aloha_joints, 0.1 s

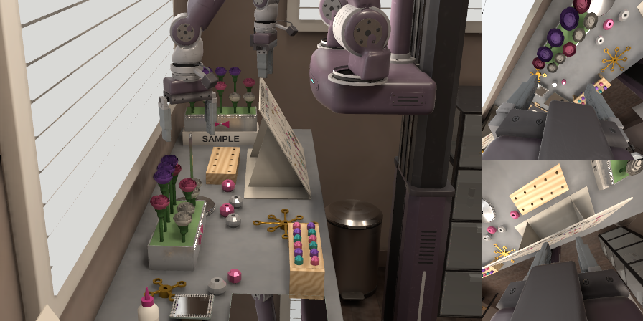R joints 39 21 12 133 0 13 -24, 271 -358 309, 0 0 -100, -26 -97 0, 51. L joints 7 10 52 82 0 36 -68, 431 237 306, 0 0 -100, -87 -49 0, 94. Torso joints 884. Base. Camera 249 1563 741, 5 -93 -35, -100 -5 0
[0.130, 0.179, 0.904, 1.424, -0.005, 0.634, -1.185, 1.00, 0.680, 0.374, 0.210, 2.328, 0.003, 0.233, -0.417, 0.54, 0.884, 0.000, 0.000, 0.000]

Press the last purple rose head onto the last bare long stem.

[0.131, 0.174, 0.901, 1.429, -0.005, 0.642, -1.184, 1.00, 0.680, 0.374, 0.210, 2.328, 0.003, 0.232, -0.418, 0.54, 0.884, 0.000, 0.000, 0.000]
